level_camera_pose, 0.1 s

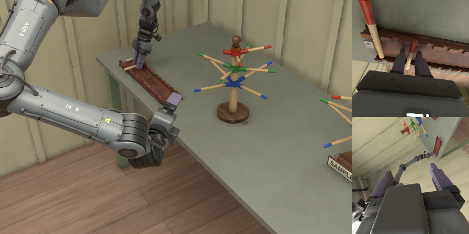R -39 746 1025, 25 18 95, -35 93 -9, 94. L -213 1127 1944, -29 94 -18, 52 0 -85, 27. Base. Camera 1156, -2 59 80, 100 3 0
R490686506525518595465593491094 L447782736471594482552500415027 B500500500

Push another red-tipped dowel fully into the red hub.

L446783736471594482552500415027
